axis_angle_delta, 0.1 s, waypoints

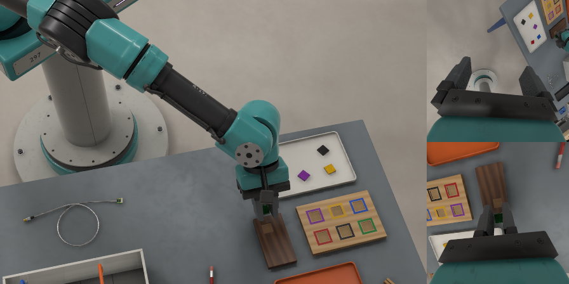R 845 -79 859, 45 -25 -86, -49 -87 -1, 19. L 603 284 1077, 42 -11 -90, 21 -95 22, 94. Camera 1207 -589 2094, -38 37 -85, 69 73 1

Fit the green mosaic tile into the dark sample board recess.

right position: 0.7 -0.3 -0.4; rotation: -0.03 -0.21 -0.98 0.4; gripper: 0.0
left position: 0.0 0.0 0.0
